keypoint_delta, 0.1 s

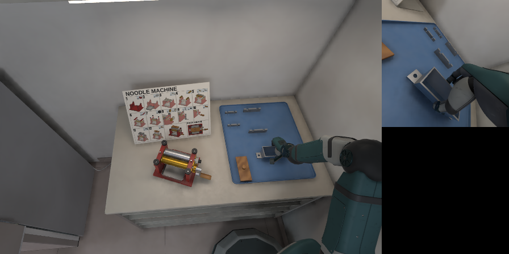R 433 966 456, 15 99 0, -6 1 100, 29, tips 15 16 124, 15 76 125, 6 44 67. Base. Camera 1012, 0 85 53, 100 0 0

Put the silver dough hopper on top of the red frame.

R500494500500499515502499485t501520496i502480495m500500498 B500500500
